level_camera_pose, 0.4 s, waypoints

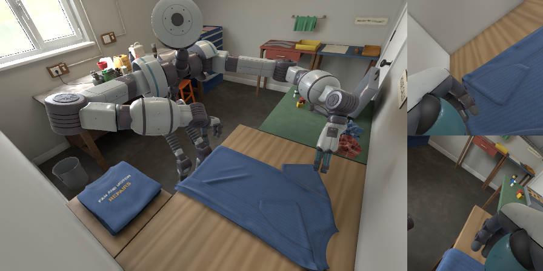R -9 647 768, 2 100 2, 58 -3 81, 58, tips 21 19 153, 30 97 155, 6 98 155. L 441 630 551, 5 100 -6, 50 2 87, 58, tips 21 -19 153, 30 -97 155, 5 -97 155. Base. Camera 797, -5 63 77, 100 8 0
R498662442502600502558497581058t500500500i500500500m500500500 L610657388505600494550502587058t500500500i500500500m500500500 B500500500

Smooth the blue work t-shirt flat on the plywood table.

R509668458501600501558499581060t501499500i500501500 L622667411499600498552502586059t500501500i500499500m500499500
